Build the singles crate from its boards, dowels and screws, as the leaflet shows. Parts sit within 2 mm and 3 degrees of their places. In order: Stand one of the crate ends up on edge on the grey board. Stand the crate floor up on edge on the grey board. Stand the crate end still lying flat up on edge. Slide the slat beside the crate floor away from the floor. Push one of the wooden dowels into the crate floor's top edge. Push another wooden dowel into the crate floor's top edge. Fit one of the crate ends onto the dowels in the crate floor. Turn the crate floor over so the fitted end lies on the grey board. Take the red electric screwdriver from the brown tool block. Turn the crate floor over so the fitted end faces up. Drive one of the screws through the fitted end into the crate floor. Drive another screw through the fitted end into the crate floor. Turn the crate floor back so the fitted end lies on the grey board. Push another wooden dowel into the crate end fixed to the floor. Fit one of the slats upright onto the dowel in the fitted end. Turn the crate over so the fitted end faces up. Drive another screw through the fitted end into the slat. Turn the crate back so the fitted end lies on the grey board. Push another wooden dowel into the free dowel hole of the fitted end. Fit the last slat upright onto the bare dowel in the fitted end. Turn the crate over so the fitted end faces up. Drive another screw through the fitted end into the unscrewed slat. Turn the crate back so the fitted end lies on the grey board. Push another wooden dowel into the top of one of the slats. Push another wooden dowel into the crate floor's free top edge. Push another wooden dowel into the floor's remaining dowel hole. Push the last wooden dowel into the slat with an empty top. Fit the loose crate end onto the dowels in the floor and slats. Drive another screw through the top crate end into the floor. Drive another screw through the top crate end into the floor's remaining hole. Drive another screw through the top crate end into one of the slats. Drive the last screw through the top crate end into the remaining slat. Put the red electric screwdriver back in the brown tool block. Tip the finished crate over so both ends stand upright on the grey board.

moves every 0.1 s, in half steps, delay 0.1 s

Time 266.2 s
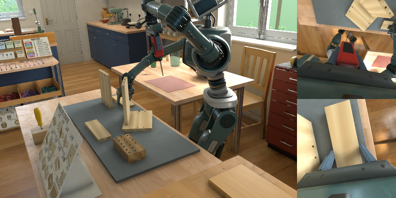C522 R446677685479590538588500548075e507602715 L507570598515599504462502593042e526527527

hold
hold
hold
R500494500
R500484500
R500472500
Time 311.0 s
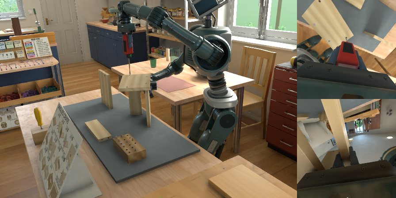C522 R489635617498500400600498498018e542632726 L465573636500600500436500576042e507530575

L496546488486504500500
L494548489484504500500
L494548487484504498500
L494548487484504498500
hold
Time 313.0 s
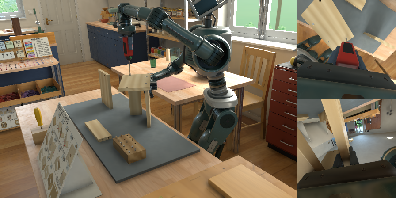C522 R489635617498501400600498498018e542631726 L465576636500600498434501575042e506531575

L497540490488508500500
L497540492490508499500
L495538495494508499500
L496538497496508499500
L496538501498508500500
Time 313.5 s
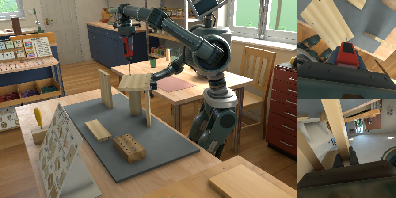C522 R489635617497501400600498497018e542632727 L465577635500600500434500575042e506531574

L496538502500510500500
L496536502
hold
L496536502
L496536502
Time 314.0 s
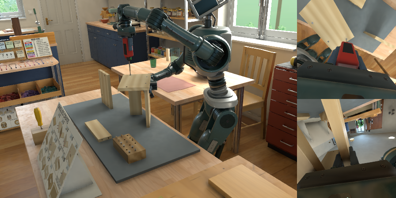C522 R489635617496500400600499496018e543632727 L465577636501600501434500575042e506531573

L496536502
L496538502
hold
hold
L496536502
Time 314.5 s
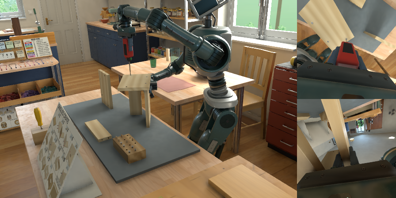C522 R489635617496500400600499496018e543632727 L465578636501600501434500575042e506532573

L496536502
L496536502
hold
hold
hold
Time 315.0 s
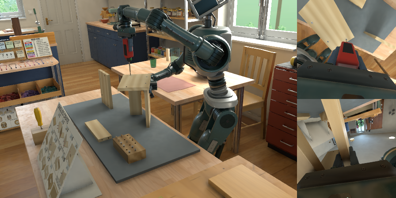C522 R489635617495500400600499495018e543632727 L465578636501600501433500574042e506532573

hold
L496522502
L496508502
L498488502
L500468500
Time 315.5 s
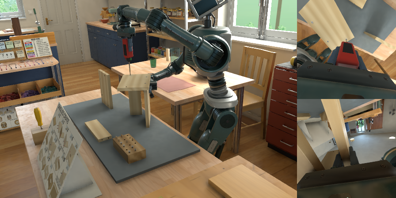C522 R489635617495501400600499495018e543632727 L465578636501600500433501574042e506532573

L501448492501508506500
L499442480504502512500
L493434461505502522500
L491426449508502527500
L490420441508500531500
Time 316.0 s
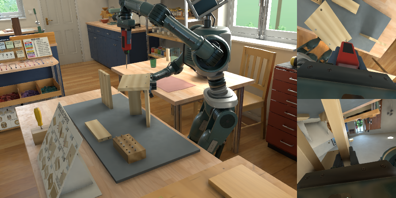C522 R489635618497501400600498497018e542631727 L463564630489599503438491578042e509526569

L490422439508500531500
L491434449506502528500
L493450463505502520500
L495472480501500510500
L499490494501500504500
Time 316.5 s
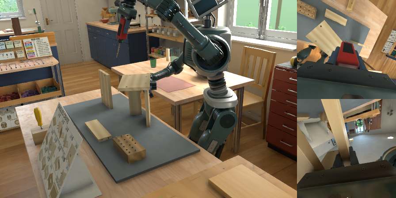C522 R489635618497501400600499497018e542631727 L461548617467594509443473578042e518519553

hold
hold
hold
R502492500
R502484500
R502472500
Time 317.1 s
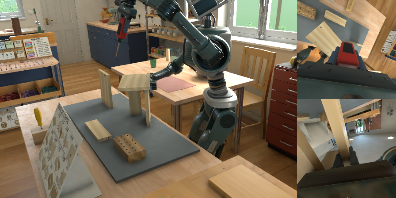C522 R489635618498502400600497498018e542631727 L461548617466594509444472578042e519519552

R502460500
R502454500495500509500
R500462500496500513500
R492474499497500525500
R488486500497500537500
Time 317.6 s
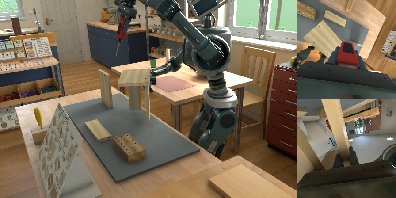C522 R489627618498503400600501498018e539627730 L461548617466594509444472578042e519519552

R486496500496500547500
R486502500497500551500
R484504500499500553500
R484506500499500553500
R484506500499502551500
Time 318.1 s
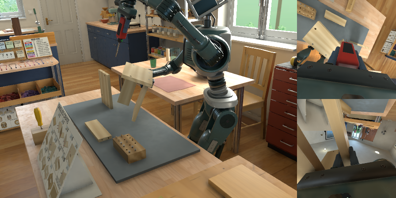C522 R484628618498503400590543499018e539630726 L461548617466594509444472578042e519519552

R484504498497502551500
R484502498497500553500
R484504500499500553500
R484506500499500553500
R482504500499500551500
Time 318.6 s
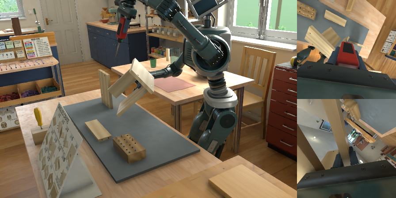C522 R480631618497503400561579500018e540634721 L460548617466594509443472578042e519519552

R484504500499500551500
R484504500499502551500
R486504500497500551500
R484504500497500551500
R484504500499500551500
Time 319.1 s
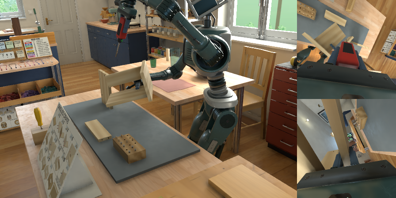C522 R475634618497502400518598501018e540637716 L461548617466594509444472578042e519519552

R484504500499500551500
R484504498497500551500
R484504500496500549500
R484504500498500549500
R484504500498500549500
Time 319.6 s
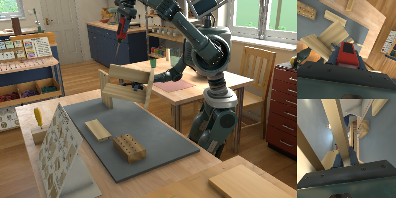C522 R471636618497501400471596502018e539639710 L460548617466594509443472578042e519519552

R484504498498500549500
R484504500498500547500
R484502500496500547500
R484504500496500547500
R484504498498500547500
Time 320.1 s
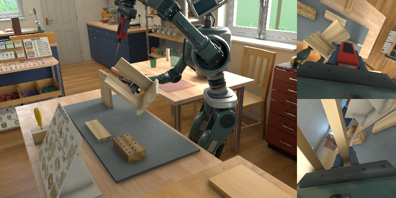C522 R466639618497500400431572502018e537640705 L460548617466594509444472578042e519519552

R484504500498502547500
R484504500498500547500
R484504500498500547500
R484504500498500547500
R486506500498498545500
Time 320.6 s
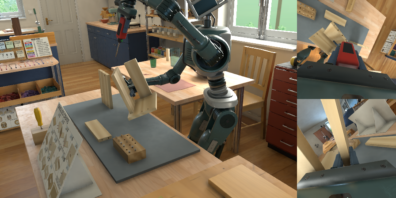C522 R461641618497500400405532503018e534640700 L460548617466594509443472578042e519519552

R486510500497500539500
R490514499496500529500
R496520501498500514500
R498516500499500504500
R500508500
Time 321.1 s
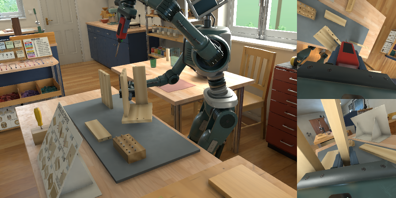C522 R458646618498500400400503502018e532639696 L460548617466594509443472578042e519519552

R502500500
hold
R502496500496500499500
hold
hold
hold
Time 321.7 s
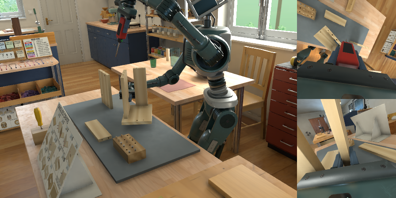C522 R458648618498500400400502502018e531639696 L460548617466594509443472578042e519519552

R500500500
R500512498496498497500
R499522496
R498528496496498497500
R498526498
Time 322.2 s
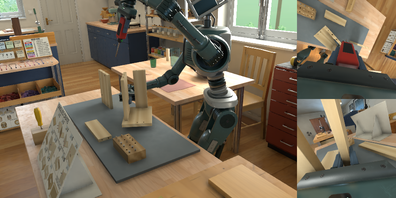C522 R458652618499499400400502501018e530639694 L460548617466594509443472578042e519519552

R500524500
R502518500
R502510498496500497500
R502504498
R502506500
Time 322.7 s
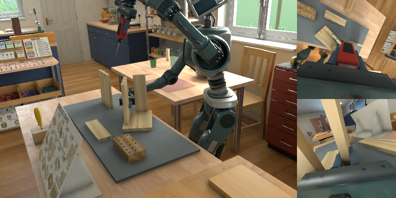C522 R458658618499498400400502501018e529638691 L461548617466594509444472578042e519519552

hold
L500498500
hold
hold
hold
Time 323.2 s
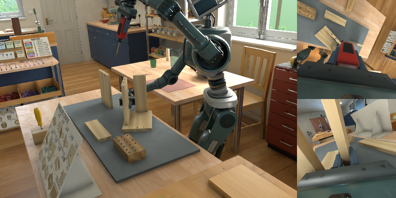C522 R458658617499499400400501501018e529638691 L461548617466594509444472578042e519519552

R500504502498500496500
R500504502500500498500
R500504502502500498500
R500504502504500499500
hold
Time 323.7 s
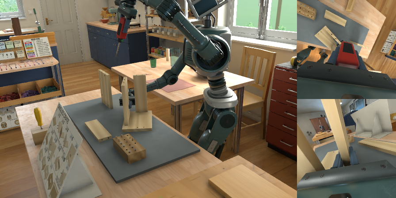C522 R458658617499498400400501501018e529638691 L461548617466594509444472578042e519519552

hold
R500496500498500496500
hold
hold
hold
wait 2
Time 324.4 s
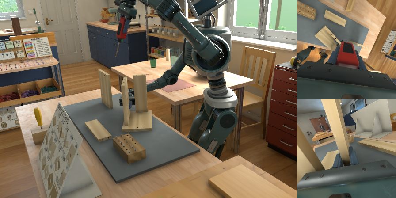C522 R458658617499498400400501501018e529638691 L461548617466594509444472578042e519519552

hold
hold
hold
R500500500500500500520
hold
hold
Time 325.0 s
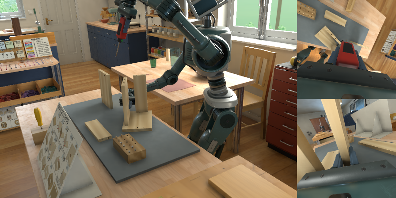C522 R458658617499498400400501501019e529638691 L461548617466594509444472578042e519519552

hold
hold
hold
hold
hold
hold
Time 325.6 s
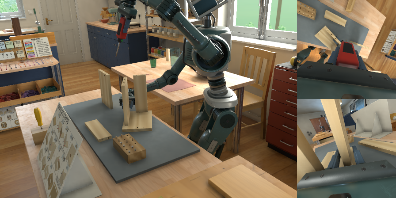C522 R458658617499498400400501501038e529638691 L461548617466594509444472578042e519519552

hold
R500504500506500503500
hold
R500502502
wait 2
R500502518
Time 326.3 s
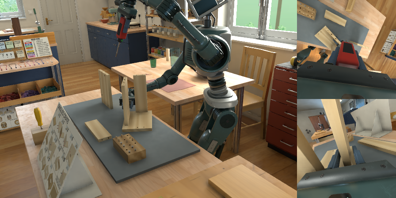C522 R458659618499501400400500501038e529638692 L461548617466594509444472578042e519519552

R501504538
R502504560
R501502570
R503500568
R510500559
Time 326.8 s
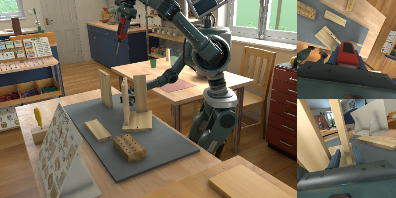C522 R458659631499501400400500501038e530638698 L461548617466594509444472578042e519519552

R531500548
R552498544502502498500
R577498536
R595498530500504498500
R603496519500506498500
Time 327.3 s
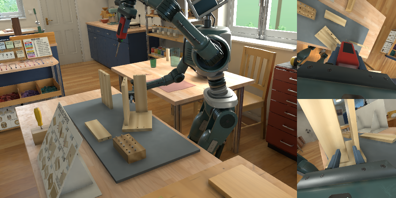C522 R471659643498502400400501503038e542641709 L461548617466594509444472578042e518519552

R606492506502506498500
R604490491502504498500
R596488479502504500500e596498522
R580488478504504499500e578496514
R558488482504504499500
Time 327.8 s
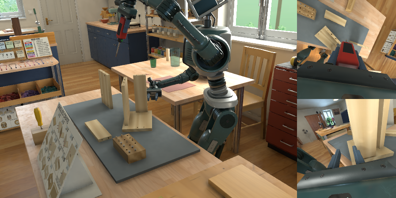C522 R498657641492505400400502508038e570643720 L461548617466594509444472578042e519519552

R531492490502502500500
hold
hold
R500500500
R502500500500500500500
B498505506
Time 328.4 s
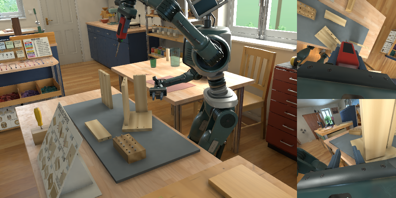C522 R503656640491507401401503510038e578642722 L461548617466594509444472578042e519519552

R500500500 B493513516
B489521526
B486527532
B485528533
B487525530
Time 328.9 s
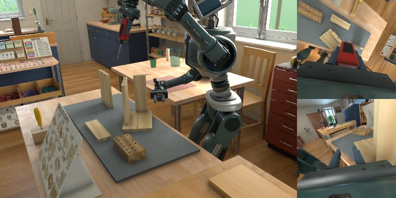C522 R507656626497507400400503503038e576642714 L465547601465594506438472574042e527519540

B491518522
B495509512
B497505507
B497509511
B494518520
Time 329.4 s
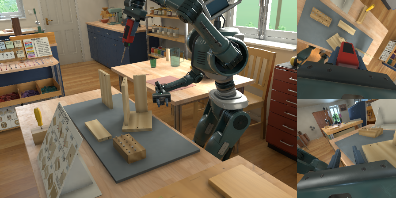C522 R511656612504507400400503496038e574642704 L472548584465594504433472569042e538519528

B491525529
B490529533
B490528532
B492523526
B495514517
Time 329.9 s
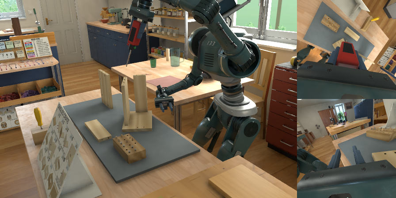C522 R518656593514507401401503486038e571642690 L481547561465594501427472562042e553519511

B498506508
B498506507
B497512514
B496521523
B494527530
